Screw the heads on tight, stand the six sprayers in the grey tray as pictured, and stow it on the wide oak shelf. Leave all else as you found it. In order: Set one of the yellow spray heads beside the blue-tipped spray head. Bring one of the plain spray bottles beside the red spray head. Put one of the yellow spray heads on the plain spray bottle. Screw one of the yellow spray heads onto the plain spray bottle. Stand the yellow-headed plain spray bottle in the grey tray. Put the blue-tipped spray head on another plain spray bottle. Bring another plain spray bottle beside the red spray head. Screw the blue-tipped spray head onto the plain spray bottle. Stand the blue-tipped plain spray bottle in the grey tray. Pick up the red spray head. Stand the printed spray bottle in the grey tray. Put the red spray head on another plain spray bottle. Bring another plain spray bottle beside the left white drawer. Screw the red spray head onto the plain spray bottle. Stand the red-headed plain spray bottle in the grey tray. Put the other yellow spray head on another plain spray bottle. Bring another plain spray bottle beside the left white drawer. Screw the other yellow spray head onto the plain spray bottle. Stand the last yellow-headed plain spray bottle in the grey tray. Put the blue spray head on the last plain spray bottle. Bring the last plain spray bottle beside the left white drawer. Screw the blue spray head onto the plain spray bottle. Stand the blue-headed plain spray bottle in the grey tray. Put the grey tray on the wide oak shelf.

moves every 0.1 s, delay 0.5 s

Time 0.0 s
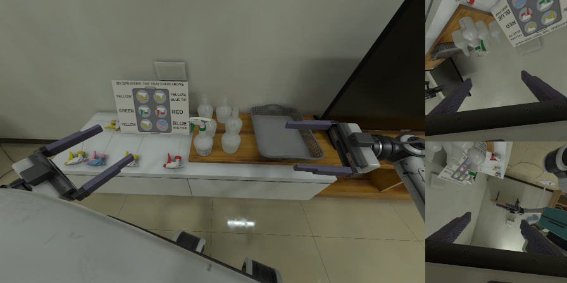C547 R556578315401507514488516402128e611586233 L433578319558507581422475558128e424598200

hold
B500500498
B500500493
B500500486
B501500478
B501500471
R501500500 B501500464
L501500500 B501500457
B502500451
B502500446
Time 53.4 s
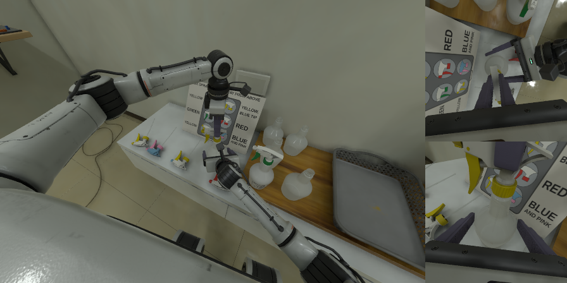C547 R506642359488556582599500515110e561605245 L506608355500600500511500401015e439546323

L500500500499446500500
L500501500500446500500e501501500
L500500500500446499500
L500499500500446499500
L500500500499445499500
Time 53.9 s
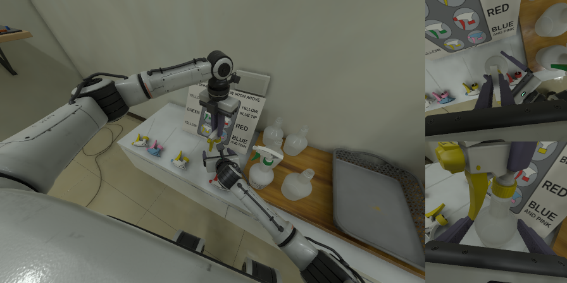C547 R506642359488556582599500515110e561605245 L507608355500600501591500458015e439548323

L501500500500445500500
L500500500500446500500e501501500
L500499500500446500500
L499499500500448499500
L500501500500456499500
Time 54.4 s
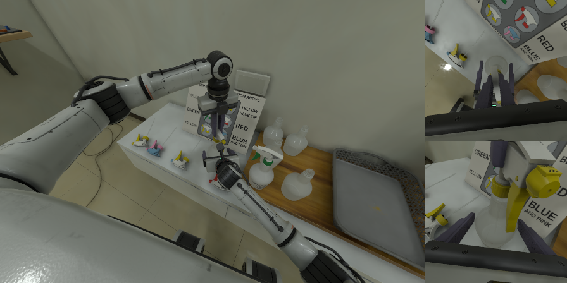C547 R506642359488556582599500515110e561605245 L507608355501600500583499556015e439550323

L500502500500467500500
L500502500500482500500
hold
hold
hold
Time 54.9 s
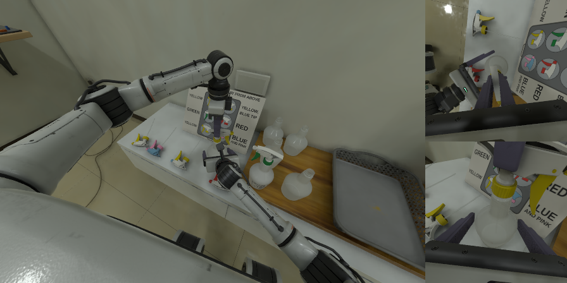C547 R506642359488556582599500515110e561605245 L507608355501600501501499600015e439552322

R500500499500500499472
hold
hold
hold
hold
hold
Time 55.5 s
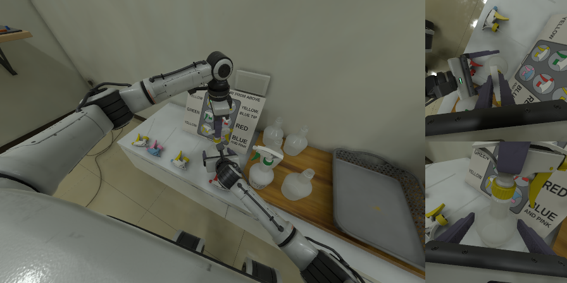C547 R507642359488556582599500515110e561605245 L507608355500600501485499599015e440553322

hold
hold
L500499500500506500500
R500500501500500501494 L500499500500519500500e499495501
L500500500500533500500
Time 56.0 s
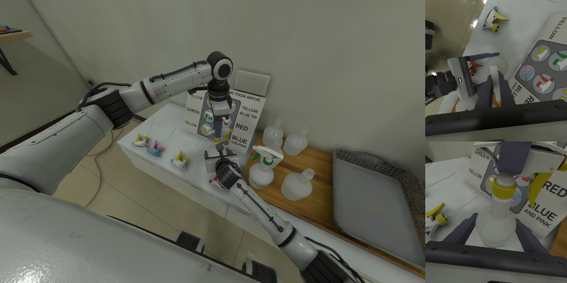C547 R506642359488556582599499515090e561605245 L506608355500600501485499599015e440553322

L500500499500545500500
L500500499499552500500
L500500499499554500500e499494501
L501500499499554500500
L501499499499555500500
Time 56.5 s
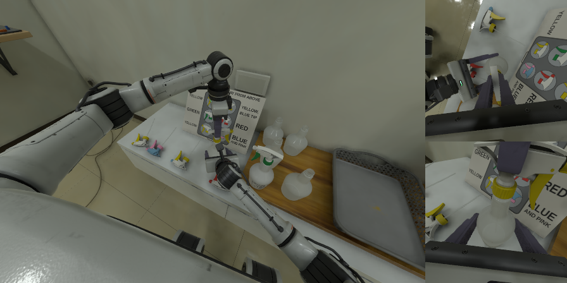C547 R506642359488556582599499515088e561605245 L506608355500600501505499600015e439552322

R500500500 L501500499499555500500
L500500499499555500500
L500500499499555500500e499494501
L500500499499554500500
L500499499499554500500
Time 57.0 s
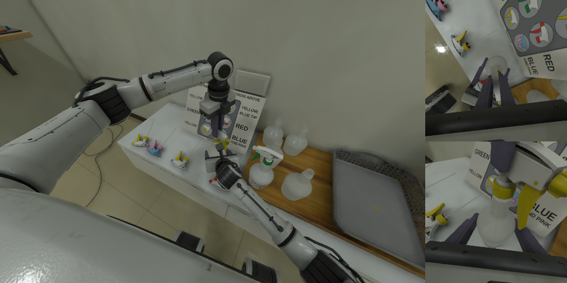C547 R506642359488557582599499515088e561605245 L506609355500600501586499551015e439550323

L500500499499555500500
L500500499499555500500
L500500499499554501500e499495500
L500500499499554501500
L500500499499555501500
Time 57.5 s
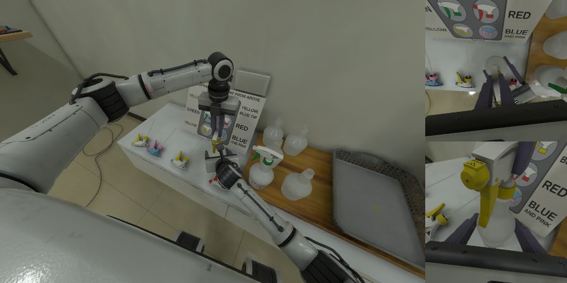C547 R506642359488557582599500515088e561605245 L506609355500600502588501452015e438548323

L500500499499555501500
L500500499499554501500
L500500499499554501500e499495500
L500500499499555501500
R500500501500500499500 L499500499499555501500
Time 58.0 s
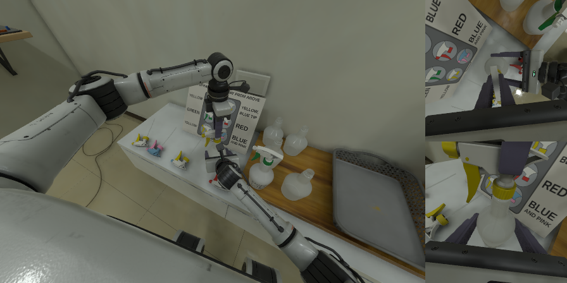C547 R506642359488556582599500515088e561605245 L507609355500600502503502400015e438546323

L499500499499555501500
L500500499499555501500
L500500499500554501500e500497500
L500500499500554501500
L499500499499555501500
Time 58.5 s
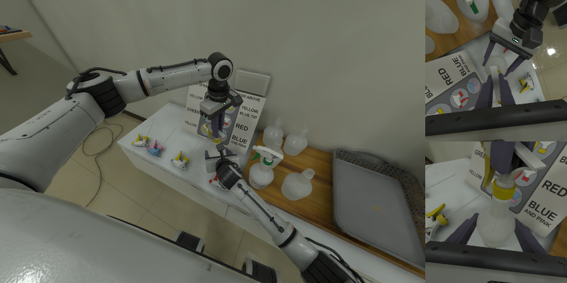C547 R506642359488556582599500515088e561605245 L507609355500600501416501446015e438545323

R500501500 L500500500499549501500
L500500499500540501500e499495500
L499500499500527501500
L499499500500514501500
R500500500500500500500 L500500500500499500500
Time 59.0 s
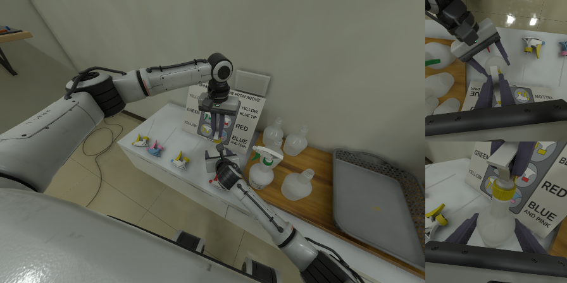C547 R507642359488556582599500514088e561605245 L507609355501600501411500545015e438545323

hold
hold
hold
hold
R500500500500499500518
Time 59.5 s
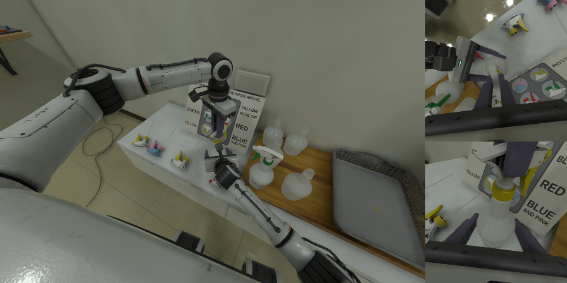C547 R507642359491556582599500511088e559606244 L507609355501600500441500581016e438543323

hold
hold
R500500500500500500500
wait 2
L500500500500499500500
R500495499499499500500 L500500500500490500500
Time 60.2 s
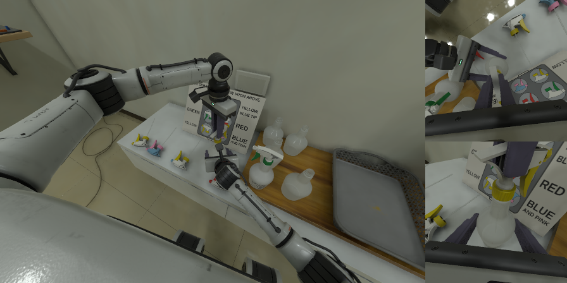C547 R507642359491556582599500511091e559606244 L507609354501600500438500579016e438543323

R499489499 L500500500500479500500
R499481499498499500500 L501500500500467499500
R499475498497498499500 L501500500500457499500
R499474499497498499500 L500500500500452500500e500498500
R499478499497499500500 L500500500499450500500
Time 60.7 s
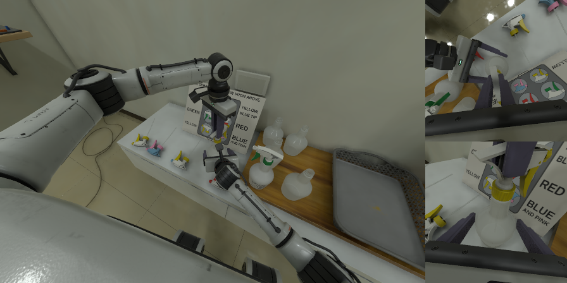C547 R507641359490557582599500512106e560605245 L507609355501600501434500575015e438544323

R499483499497499500500 L500500500499450499500
R499489499 L500500500500450499500
R499494500 L500499500500450500500
L500499500499451500500
L500500500499458500500e501499500
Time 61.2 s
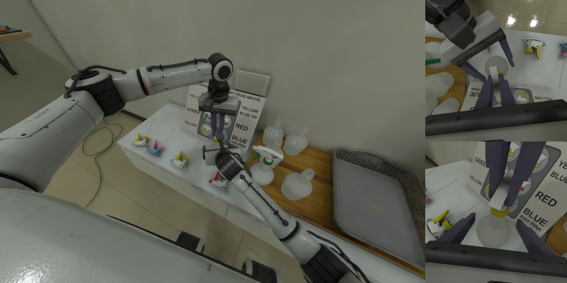C547 R506629358489560579599500514106e561603249 L507609355501600501400500505015e438544323

L500500500500468500500
L500500500500481500500
L500500500500493500500
hold
hold
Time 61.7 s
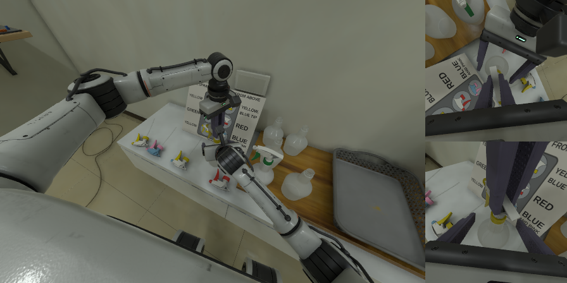C547 R506626358488562578599500515106e561602250 L507609354501600500434501425015e438545323

R500500500500500500460
R500500500500500500460
R500500500500500500460
R500500500500500500460
R500500500500500500467
hold
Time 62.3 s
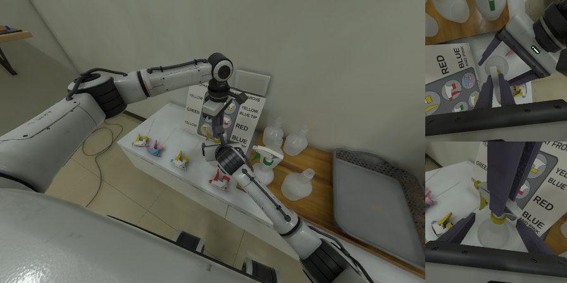C547 R506626358488562578599500515106e561602250 L507609355501600501448501415015e438545323

hold
hold
L500500500500496500500
L500500500500487500500
L500500500500477500500
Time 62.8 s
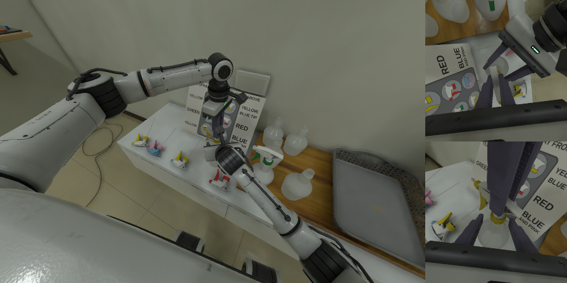C547 R506626358488562578599500515050e561602250 L507609355501600501448501415015e438545323

L500500500500468500500
L500500500500465499500
L500500500500469499500e498499500
L499500500499478500500
L500499500499490500500
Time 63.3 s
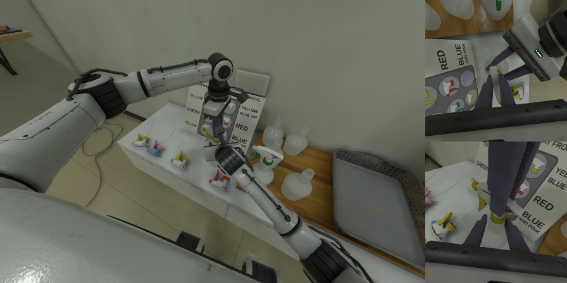C547 R506626358488562578599500515046e561602250 L507609355501600501465501406015e438546323

hold
hold
R500500500500500500484 L500500500500500500529
hold
hold
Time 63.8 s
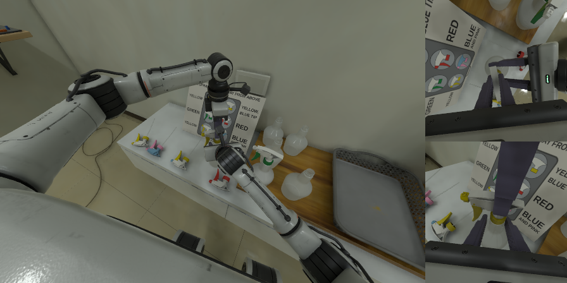C547 R506626358488562578599500515046e561602250 L507609355501600500511500401015e438546323

hold
hold
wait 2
R500500500500500500504 L500495500
L500488500
L500480499
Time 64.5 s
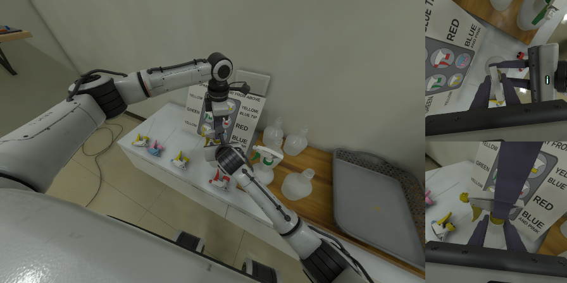C547 R506626358488562578599500515037e561602250 L507609355501600500511500401045e438546323

L499475499
L493477499502498499500
L484483498503496498500
L473489497505493496500
R500499500 L464495495508489494500
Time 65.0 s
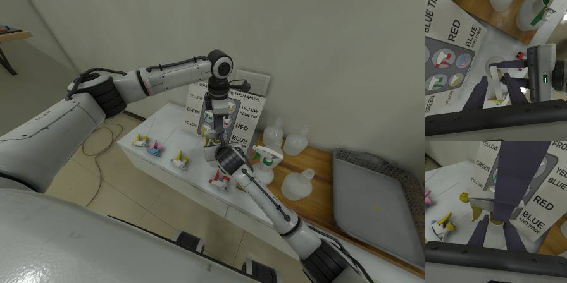C547 R506626358488562578599500515037e561602250 L507606354501600500511500401044e438544323

R501492501 L459506494509486491500
R504483504500501500500 L459516493508483489500e435509473
R511473511500505500500 L462524492507481488500
R518465519500509500500e497484520 L465529491507480487500
R525459524500511500500 L469533492506481487500
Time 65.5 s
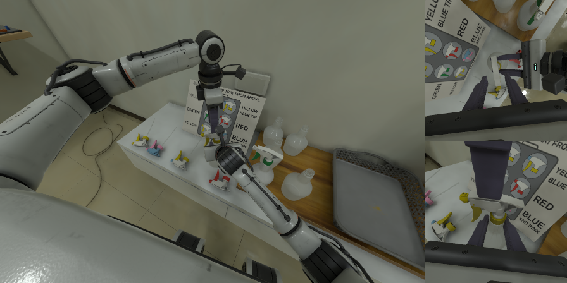C547 R506626358488562578599500515037e561602250 L498596353505600508520506402044e422542321

R529455526500512500500 L472536492505482487500
R536456522500512500500 L476539493505483488500
R542458516500511500500 L479540493505484489500
R548463508500510500500 L483538494504486490500
R551466502501509500500 L486534495504488491500
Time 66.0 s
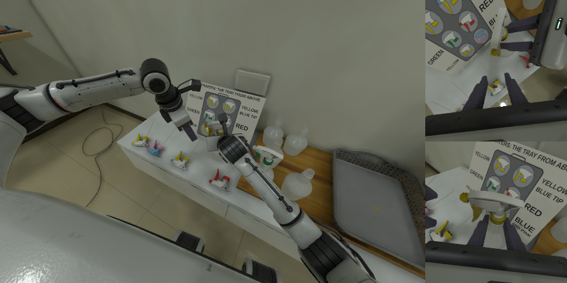C547 R512613364495562579600500506037e560595258 L477607349521594528554512417044e390548303

R554470497501508500500 L490529497503491493500
R555473494500507499500e527492501 L494524500502493495500
R556476491500506499500 L500520505501496497500
R556477489500506500500 L505518508
R557481487500505500500 L505514508
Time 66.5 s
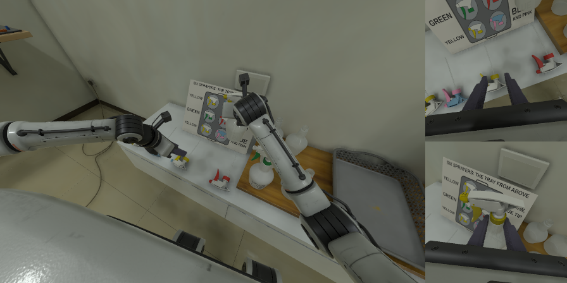C547 R535590372511562578599500486037e565586266 L465628346530585543578505438044e378551288

R558485487500505500500 L503509506
R558490486500505500500 L502505503
R558495485500504500500
R559500484500504500500
R559505484500504499500
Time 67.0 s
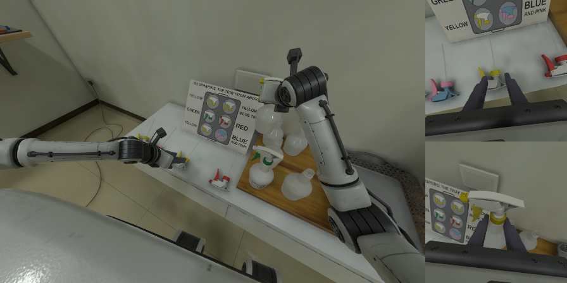C547 R565576368520562576597500474037e580583265 L464640347532582548583500445044e380555289

R558510484500503499500e528504474
R557516483500503500500
R555520483
R553523483500502500500
R552525483
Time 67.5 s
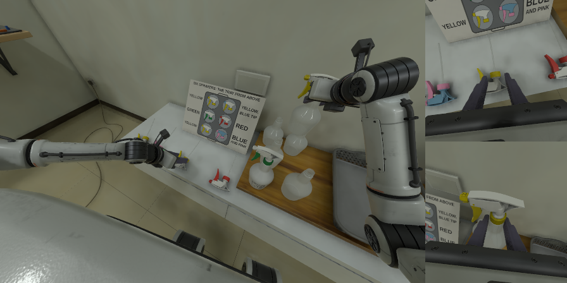C547 R598573359526562574594501467037e595584255 L465642349531582548583501445044e381556290

R551527483500502500500
R551528484
R550529484500502499500
R547527484
R543525486
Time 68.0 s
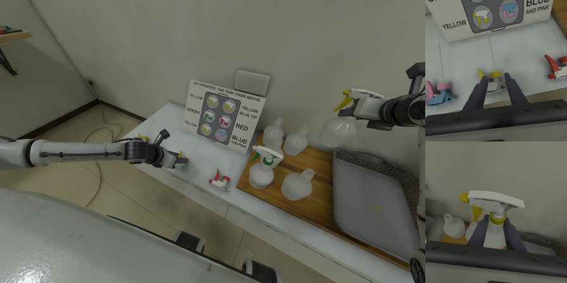C547 R628583349529562573593501463037e606588239 L465642349531582548583501445044e381556290

R534523489500501500500
R523522492
R512518495
R504515498
R500509500
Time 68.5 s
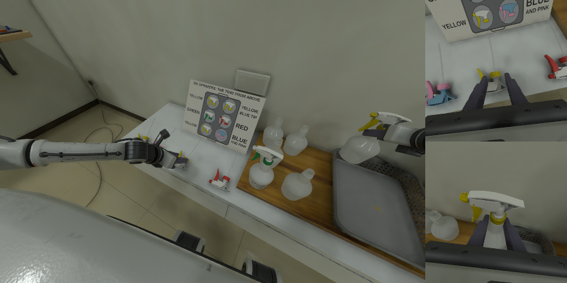C547 R655598340531561573592500461037e611588226 L465642349531582548583501445044e381556290

hold
hold
hold
hold
hold
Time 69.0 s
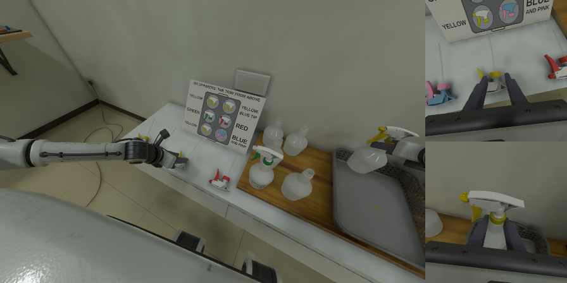C547 R664609337531561572592500460037e611590224 L465642349531582548583501445044e381556290

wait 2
R499505500500500501500 L501506503
R499511500 L503512505
R499516500 L504518507
R499517500499500500500 L505521509
R500516500 L506519509500501499500
R500513500 L505514508e509506508
R500509500 L503509506500500500500
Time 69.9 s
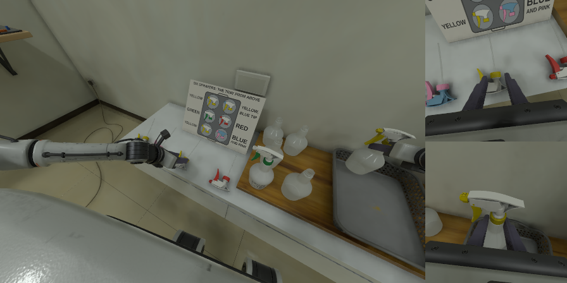C547 R664611337531562572592501460037e611590224 L466645350531582548583500445044e382558291

R500506500 L503505504
L501503502
hold
R500500500 L500500500
hold
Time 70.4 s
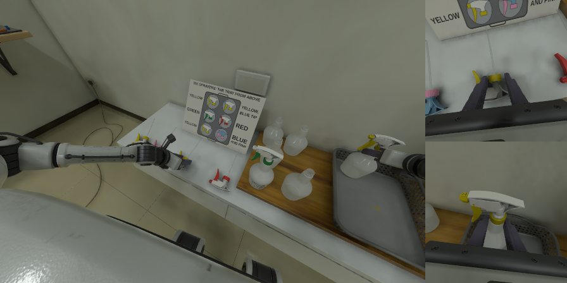C547 R664619337531562572592501460037e609592223 L468653354532582548583500444044e387563294

hold
hold
R500500500500500501511 L500500500500500500460
L500500500500500500460
L500500500500500500460
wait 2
L500500500500500500490
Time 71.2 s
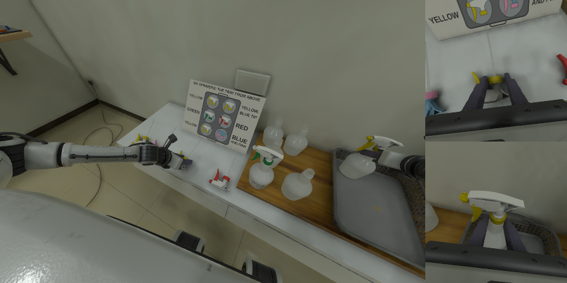C547 R664620337531563572592501460037e609592223 L469654355532582548583500444044e387563295

R499498498 L500494500500500500490
R498495494 L500484500500500500490
R496490488 L504477500499496498500
R493486483 L510476500496490494500
R490482479 L517475499492483490500
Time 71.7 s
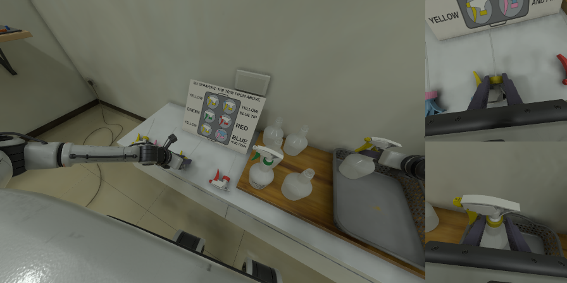C547 R664619337530563572592501460048e609592224 L469654355532582548583500444032e387563295

R490480477 L524473499489476486500
R485482482 L528472499488472484500
R478485491500499500500 L529473498487471483500
R470489502499497501500 L528472498487471483500
R462493513498496502500 L527470500487471482500e516504512
